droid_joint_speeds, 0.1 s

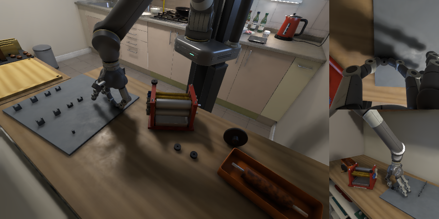R joints -38 46 -34 102 22 50 34, 597 119 33, 0 0 -100, 48 -88 0, 17, tips 0 -21 175, 30 114 166, 0 19 177, -30 114 166. Torso joints 791. Base. Camera 745 682 480, -45 -62 -65, -84 54 7

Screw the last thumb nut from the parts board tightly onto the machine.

[0.00, 0.00, 0.00, 0.00, 0.00, 0.00, 0.00, 0.99, 0.000, 0.000, 0.000, 0.000, -0.029, 0.010, 0.000, 0.000, 0.000, 0.000, -0.029, 0.011, 0.000, 0.000, 0.000, 0.00]
